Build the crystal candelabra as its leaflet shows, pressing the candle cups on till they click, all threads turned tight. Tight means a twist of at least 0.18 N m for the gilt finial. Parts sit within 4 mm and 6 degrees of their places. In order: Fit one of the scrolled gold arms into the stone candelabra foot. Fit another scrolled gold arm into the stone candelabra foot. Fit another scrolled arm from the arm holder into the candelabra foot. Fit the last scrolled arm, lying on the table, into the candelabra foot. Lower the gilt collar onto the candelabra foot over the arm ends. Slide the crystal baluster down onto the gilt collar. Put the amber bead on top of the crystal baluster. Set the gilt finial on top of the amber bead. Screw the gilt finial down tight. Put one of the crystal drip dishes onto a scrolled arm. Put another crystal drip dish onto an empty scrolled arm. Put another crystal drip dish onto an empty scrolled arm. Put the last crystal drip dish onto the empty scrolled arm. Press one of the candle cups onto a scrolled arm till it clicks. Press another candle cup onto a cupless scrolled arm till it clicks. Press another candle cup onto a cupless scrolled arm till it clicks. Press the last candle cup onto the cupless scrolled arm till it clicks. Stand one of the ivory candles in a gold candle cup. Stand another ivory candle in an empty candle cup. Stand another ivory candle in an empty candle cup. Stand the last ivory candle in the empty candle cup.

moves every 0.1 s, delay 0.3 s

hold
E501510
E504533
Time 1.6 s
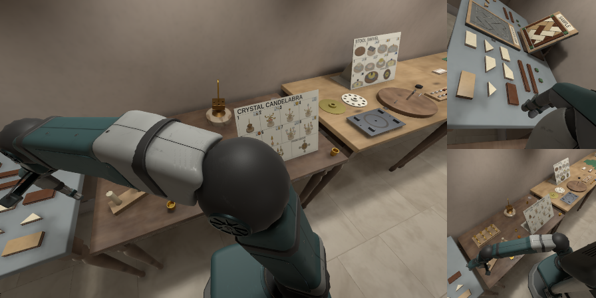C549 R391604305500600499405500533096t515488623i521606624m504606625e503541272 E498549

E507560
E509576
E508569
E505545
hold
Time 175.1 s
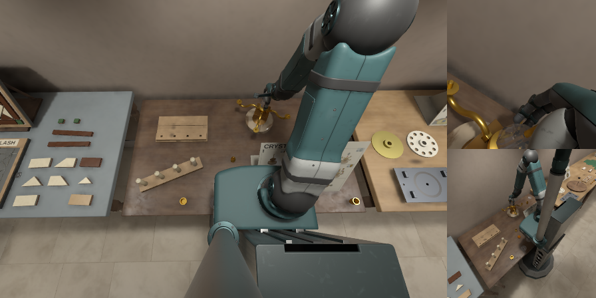C569 R550672374494600494518507598053t515511625i524580626m506579625e547539310 E500569

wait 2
R500497500
R500492500
R500486499
R500481499
R500480500
R500484500
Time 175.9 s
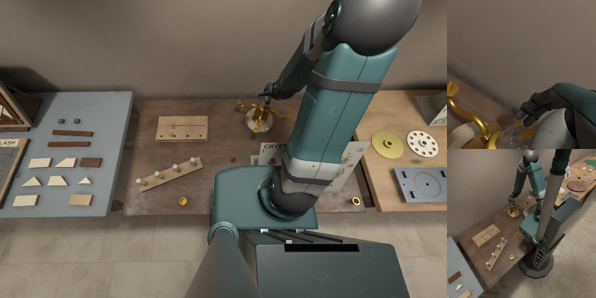C569 R550671374494600494518507598062t515508625i524585626m506585625e547538309 E500569

R500490500
hold
hold
hold
R500498501
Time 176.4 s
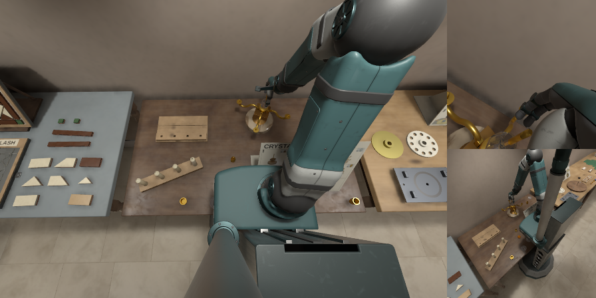C569 R550662374494600494518507598062t515508625i524585626m506585625e546534301 E500569

R500493500e500493500
R500486500e500485501
R500479500e500479500
R500474500e500477496
R500474500e500477496
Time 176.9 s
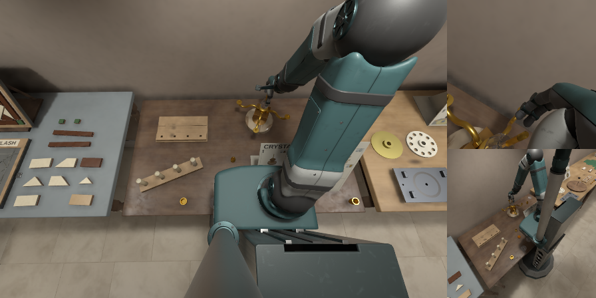C569 R550662374494600494518507598062t515508625i524585626m506585625e546535301 E500569

R500478500e500479499
R500481500e500480501
R500480500e500480500
R500480500e500480500
R500480500e500480501
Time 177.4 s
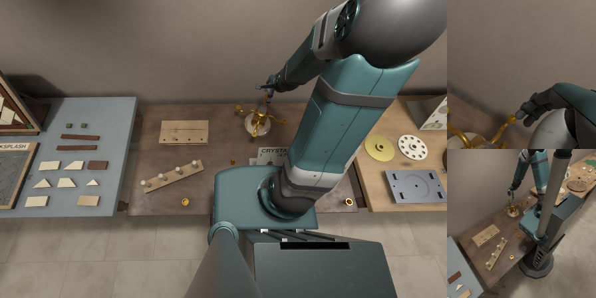C569 R550660374494600494518507598062t515508625i524585626m506585625e546533300 E500569

R500480500e500479501
R500481500e500480502
R500485500e501482505
R500492500e501489505
hold
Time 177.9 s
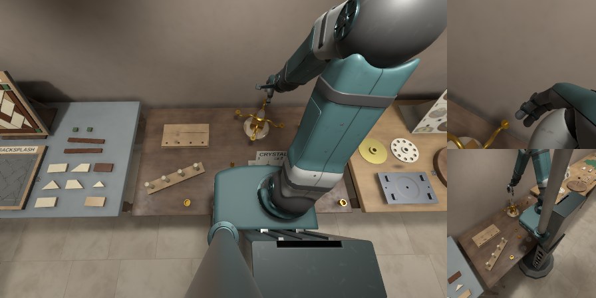C569 R550661374494600494518507598062t515508625i524585626m506585625e546534300 E500569

R500500500
hold
hold
hold
B494500500
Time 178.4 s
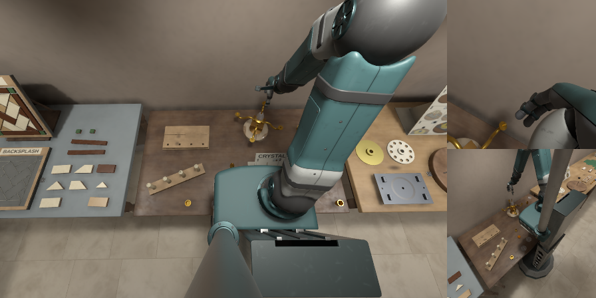C569 R550662374494600494518507598062t515508625i524585626m506585625e546534301 E500569

B480500500
B465500500
B457500500
B459500501
B471500501
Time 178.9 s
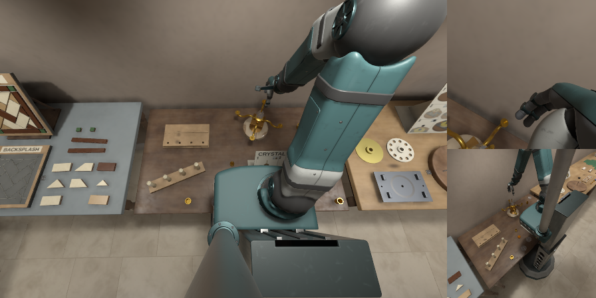C569 R550663374494600493518508598062t515508625i524585626m506585625e546534299 E500569

hold
hold
R499502502 B500500500
R495504496500499500500
R488508488500497500500
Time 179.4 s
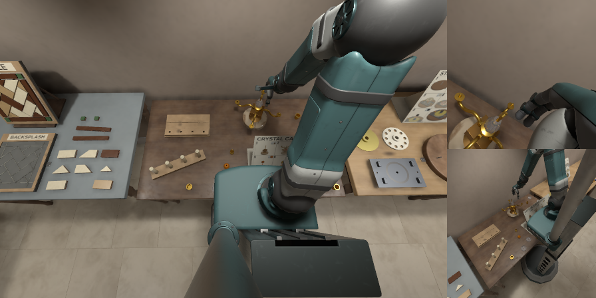C569 R550662375494600494518507598062t515508625i524585626m506585625e546534302 E500569

R480516484500495500500
R475524481500494500500
R471528476500492500500
R469530472500491500500
R469533472500491500500
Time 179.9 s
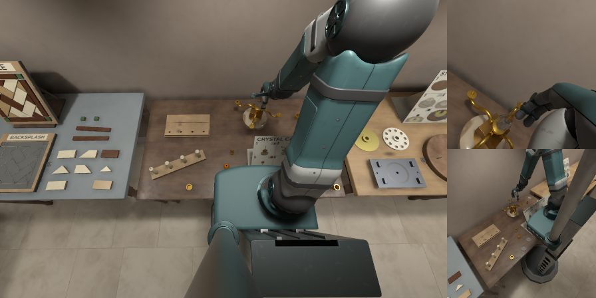C569 R543668369494600494513507599062t515508625i524585626m506585625e545535303 E500569

R470535473500491500500
R471537474500491500500
R472539474501490500500
R473540475502490500500
R475541476502489500500
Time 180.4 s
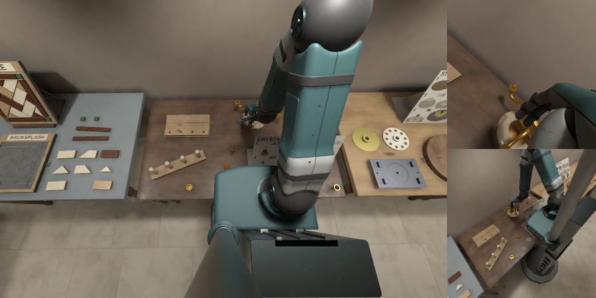C569 R528685355496600493496507600062t515508625i524585626m506585625e538542315 E500569

R476541476502489499500
R477541476502489500500
R478542474502489500500
R480541472502488500500
R482538468502488499500
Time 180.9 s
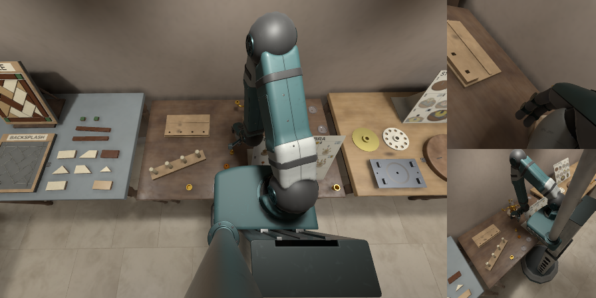C569 R515707343498600496477504597062t515508625i524585626m506585625e524564333 E500569

R484533464502487500500
R486526462501488500500
R490520464501489500500
R494515473501491500500
R496511482500495500500
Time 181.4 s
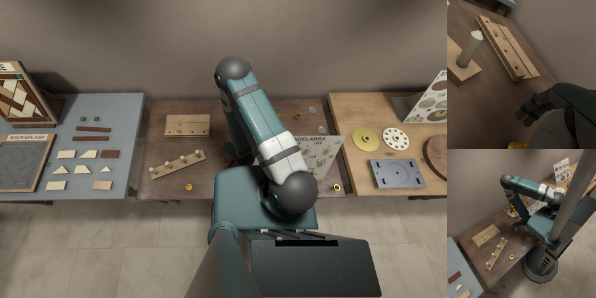C569 R506727326500600499456501590062t515508625i524585626m506585625e506593339 E500569

R498506491
R499502497500499500500
hold
hold
R500507499t500504500i500496500m500495500
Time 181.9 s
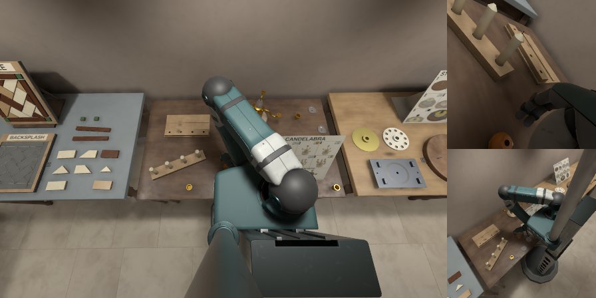C569 R504733316500600500446500584062t515508625i524585626m506585625e496607336 E500569

R500514499
R500517499i500496500m500495500
R500515499t500503500i500496500m500495500
R500511499t500504500i500495500m500495500
R500507500i500495500m500495500
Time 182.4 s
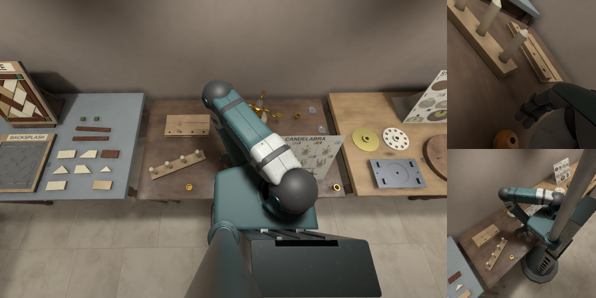C569 R504737316500600500446500584055t515511625i524582626m506581626e495610336 E500569

Rt500504500i500495500m500495500
Rt500504500i500494500m501495500
Rt500504500i500494500m501495500
Rt500505500i500494500m500495500
Rt500505500i500493500m500495500
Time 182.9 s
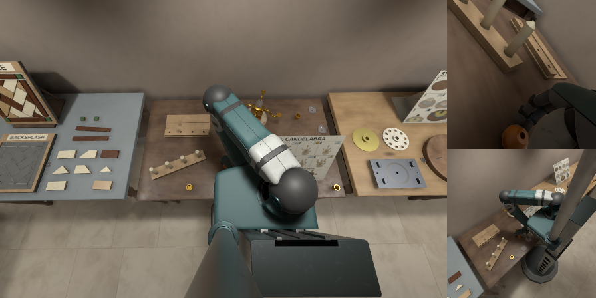C569 R504741315500600500446500584044t515516625i524575626m506574626e495615335 E500569

Rt500506500i500493500m500494500
Rt500506500i500493500m500494500
Rt500502499i500498499m500499499
R500498500t500508498i499496498m500498498
R500495500t501515497i499494498m500495498
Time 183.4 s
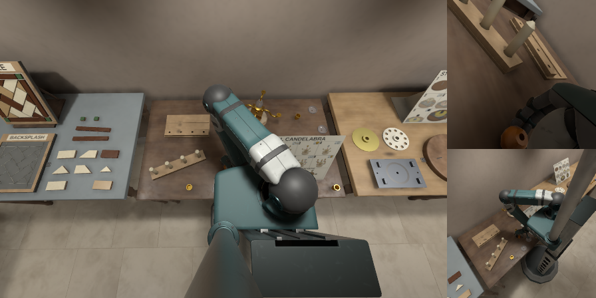C569 R504741316500600500446500584031t515521625i524567626m507567626e495615335 E500569

R500489501t501518496i499492498m499493498
R501483503500501500500
R503479513500504500500t502517496i498490497m499492497
R505477523500507500500m500492497
R508472532499509500500
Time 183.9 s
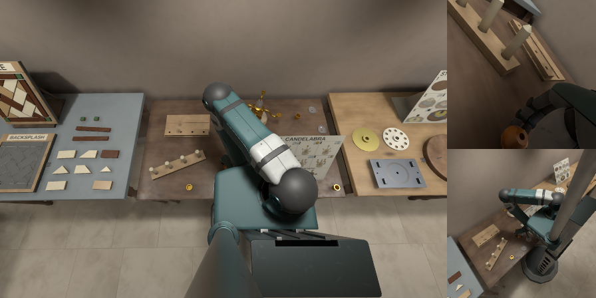C569 R504738316500600500446500584027t515523624i524566626m506566625e495613335 E500569

R510466536499510500500
R511463538500510500500
R513462537500510500500
R515461536500509500500
R517461536500509500500
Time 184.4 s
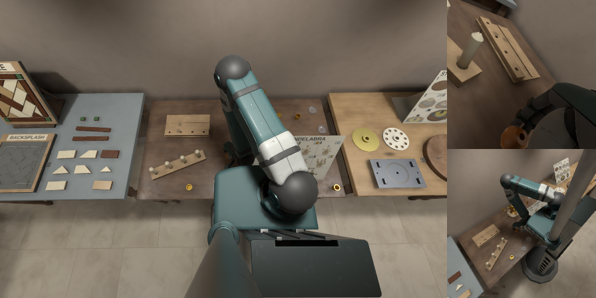C569 R507723330500600499459501591027t515523624i524566625m506565625e506592339 E500569

R519462534500509500500
R521462534500509500500
R523463534500509500500
R525464534500509500500
R528467534500509500500
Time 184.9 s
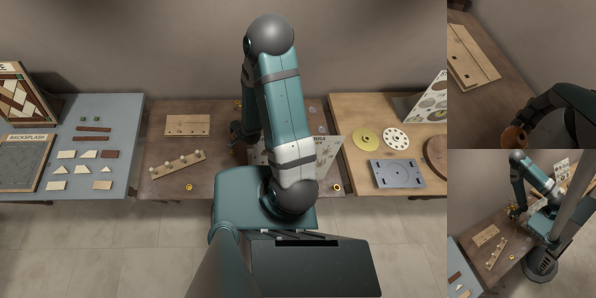C569 R515702349500600499475501597027t515523624i524566625m506565625e522564333 E500569

R531470535501509500500
R533474536501509500500
R534476537500509500500
R535480539500509500500
R534485540500508500500
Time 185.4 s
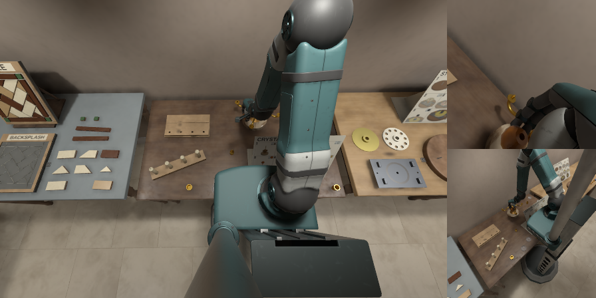C569 R529685367500600499492501600027t515523624i524566625m506565625e536547320 E500569

R530491540500506499500
R525495537500505499500
R518500528
R511503518501502500500
R505503508
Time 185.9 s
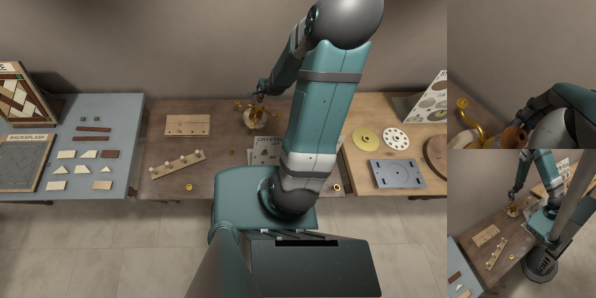C569 R545677386500600499506501600027t515523625i524566625m506565625e545545318 E500569

hold
hold
hold
hold
R500502500t500517496
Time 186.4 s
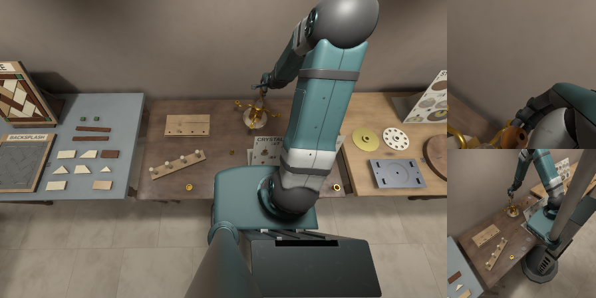C569 R550677395500600499509501600027t515523625i524566625m506565625e547548322 E500569

R500504500
R500504500
R500503500
R500503500
R500503500
hold
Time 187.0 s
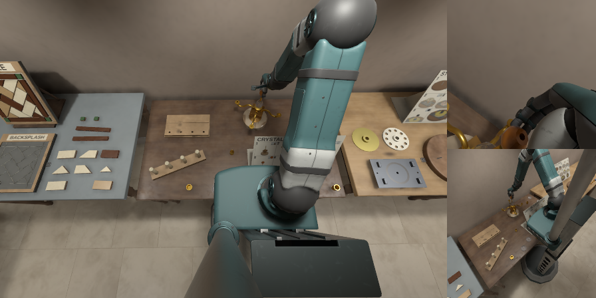C569 R550679395500600499509501600027t514523624i524565625m506565625e547549323 E500569

hold
hold
R500506500
R500512500
R500518500
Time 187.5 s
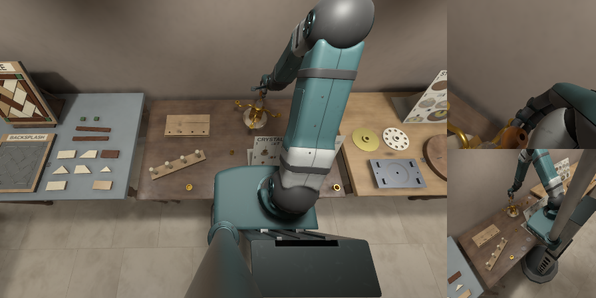C569 R550680395500600499509501600027t514523624i524565625m506565625e547550324 E500569

R501520500500499499500
R501518500
R500513500
R500507500t502517496
hold
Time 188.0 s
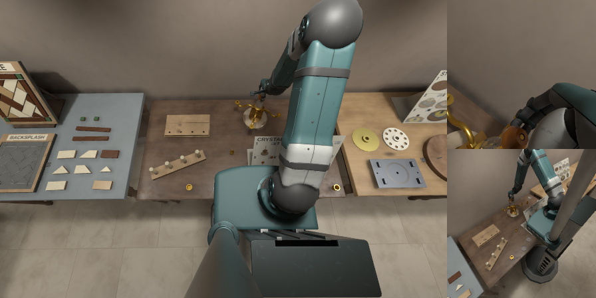C569 R550687395500600499508501600027t514523624i524565625m506565625e548554328 E500569

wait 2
Rt501509498i499495499m500496499
Rt500501500i500500501m500499500
Rt500498500i500502500m500502500
Rt500496500i500504500m500504500
Rt500491500i500512499m500512500
Rt501488500i500516500m500516500
R500499500t501493500i500512500m500512500
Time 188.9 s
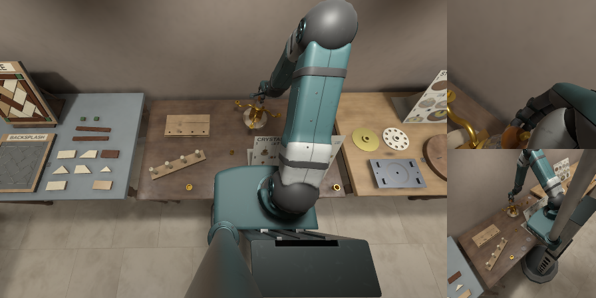C569 R550690395501600499508501600030t514522625i524566626m506566625e548557330 E500569

Ri500505500m500505500
hold
Rt500501500
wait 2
R500495500
R500487500
R497483500
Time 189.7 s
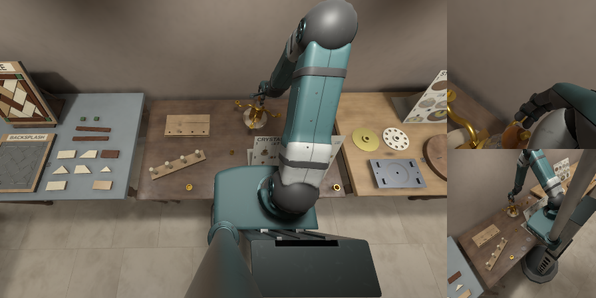C569 R550690395501600499508501600054t515512625i524581626m506581625e548557330 E500569

R492485500500498500500
R482492499500496500500
R471498498500494500500
R461503492500491500500
R454507484500488499500
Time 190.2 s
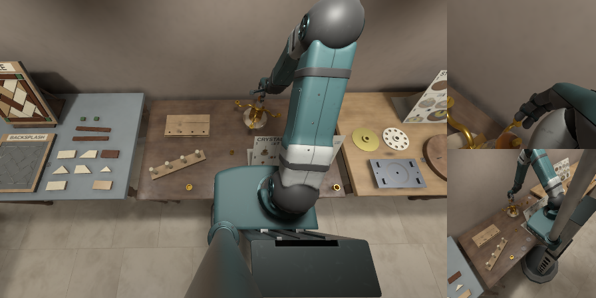C569 R549685395501600499508501600054t515512625i524581626m506581625e547553327 E500569

R453512476500486498500
R457517469501486497500
R464523464501486497500
R470527461501487497500
R475530459501488498500
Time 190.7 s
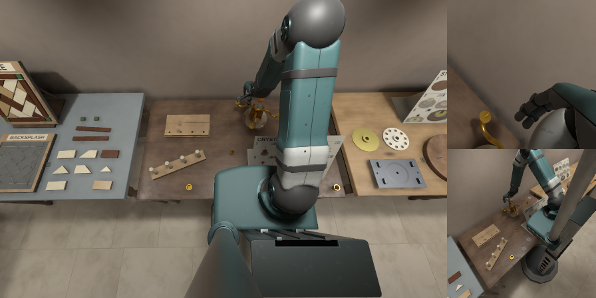C569 R531686390502600500492501600054t515512625i524581626m506581625e537553326 E500569

R480532458501489498500
R485533457500490498500
R488535457500490498500
R492536458501490498500
R495537458501491498500
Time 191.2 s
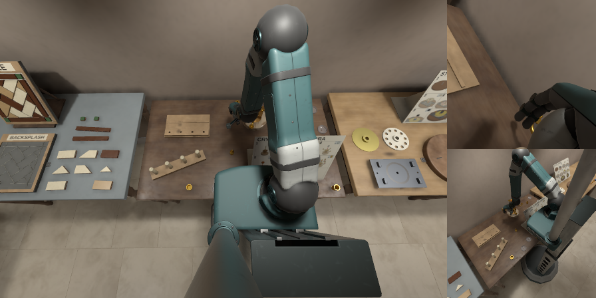C569 R514701368508600503466500594054t515512625i524581626m506581625e526561331 E500569

R498535461501492498500
R501533463501494499500
R502528470500497500500
R502521481
R502513491
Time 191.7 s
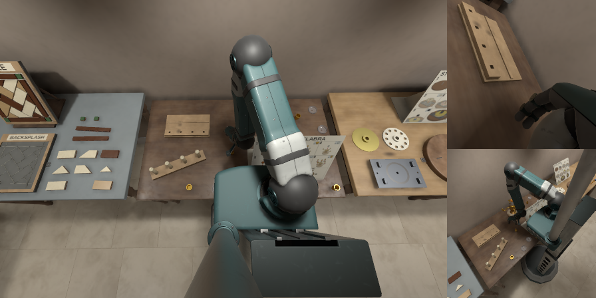C569 R511720346512599506451500587054t515512625i524581626m506581625e515582340 E500569

hold
R500501499
hold
hold
R500511500t500505500i500495500m500495500
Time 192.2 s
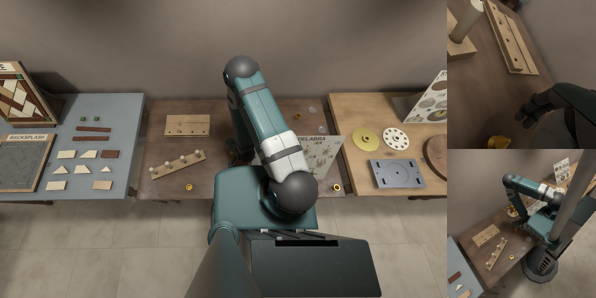C569 R512730337512599507448500586054t515512625i524581626m506581625e512595342 E500569

R500522500
R500526501i500495500m500495500
R500525501t500504500i500495500m500495500
R500518500t500504500i500495500m500495500
R500510499t500504500i500494500m500495500
R500504500t500505500i500494500m500495500
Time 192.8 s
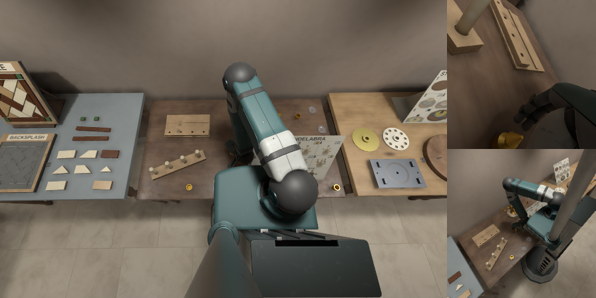C569 R512737337512599507448500586045t515516625i524577626m506576625e511603343 E500569

Rt500505500i500494500m500495500
Rt500505500i500494500m500495500
Rt500505500i500494500m500495500
Rt500505500i500494500m500495500
Rt500505500i500494500m500495500
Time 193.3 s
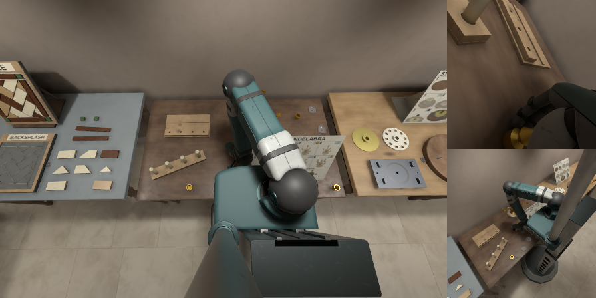C569 R512743337512599507448500586033t515522625i524570626m506570625e511609344 E500569

Rt499506500m500495500
Rt500505499i499496499m500498499
R500498499t501515495i499493497m500494497
R500494500t502524491i498488495m500490495
R500488501t503527490i498487495m499488495
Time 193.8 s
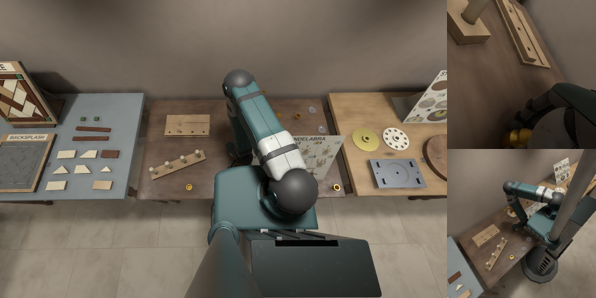C569 R512742337512599507448500586020t515527625i524562626m506563626e511609344 E500569

R499481502500499500500i497486495
R496472508m499487494
R494465516500500500500
R497459522500502500500
R501456525500503500500
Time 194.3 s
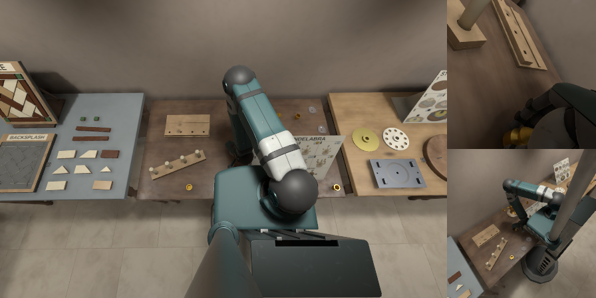C569 R512739337512599507448500586017t516530624i524561625m506562625e511603343 E500569

R506455526500504500500
R509456527500505500500
R512457528500506500500
R515459528500507500500
R518460530500507500500
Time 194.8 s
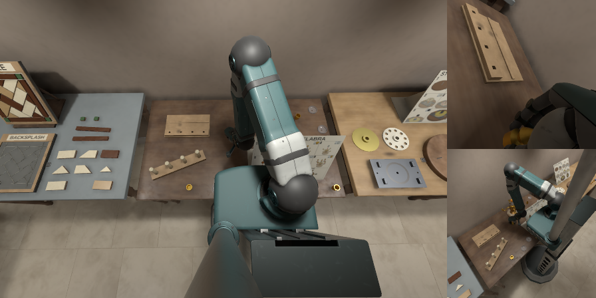C569 R511716349512599507451500587017t516530624i524561625m506562625e517577338 E500569

R521462531500507500500
R524464532500508500500
R527468532500509500500
R531472533500509500500
R534476534500509500500
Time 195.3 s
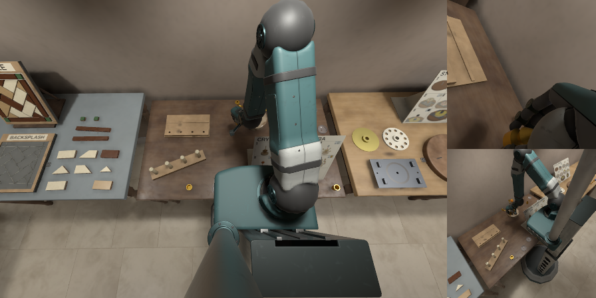C569 R519694364513599505462500593017t516530624i524561625m506562625e529554326 E500569

R537482535500509499500t501525491m500489495
R538487534501509499500
R535491530501508500500
R530494526500507500500
R522499519500504500500
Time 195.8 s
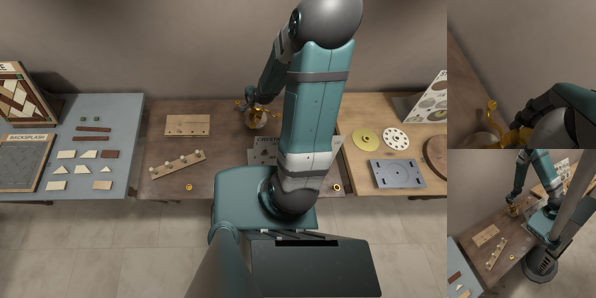C569 R533681380513599503477501597017t516530624i524561625m506562625e540546320 E500569

R515502512501503499500
R508502506
hold
R501500500500500500500
hold
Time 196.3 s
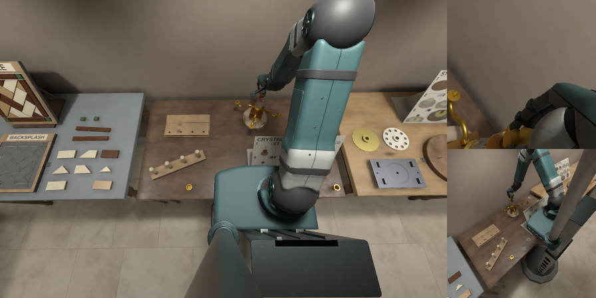C569 R549678394514599501489500599017t516530624i524561625m506562625e546548322 E500569

hold
R500502500500503502500
R500505500501506504500
R500505501501505503500
R500504501
R500503500
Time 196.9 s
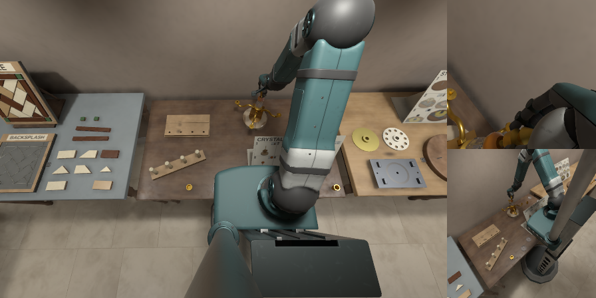C569 R550679394513599501491500600017t516530624i524561625m506562625e546549323 E500569

R500503499500500500500
hold
hold
hold
R500502501
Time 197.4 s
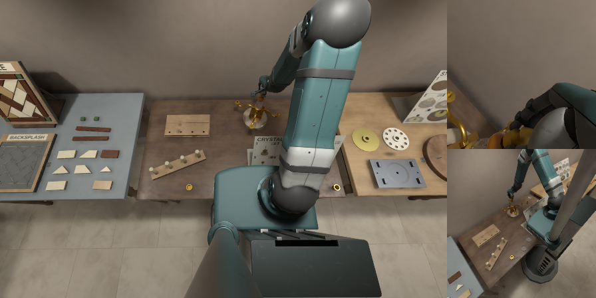C569 R550681394510600502495499600017t516530624i524561625m506562625e547550324 E500569

R500505501
R500504501
hold
R501502501499500500500
hold
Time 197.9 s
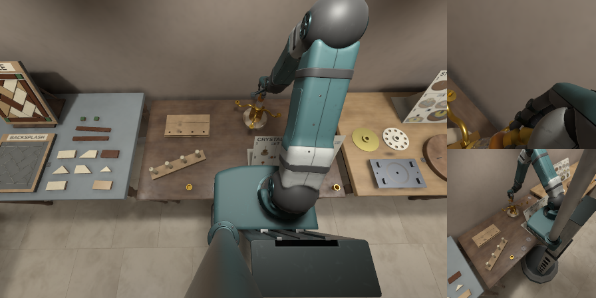C569 R550682395510600502495499600017t516529624i523561625m506562625e547551325 E500569

hold
Rt500520494i499490497m500492497
Rt500507498i500496499m500497499
R500501501t500499500i500501500m500501500
Rt500497500i499503500m500503500
Rt500496500i499505500m500505500
Rt500488500i500516500m500515500
Rt500488500i500514500m500512501
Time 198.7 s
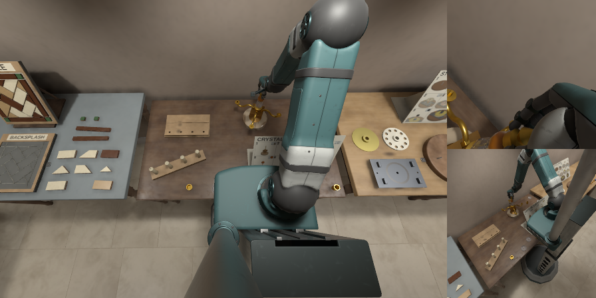C569 R550682395510600501495500600018t516528624i524561625m506562625e547551325 E500569

Rt499493500i500509500
Rt499499500
hold
hold
hold
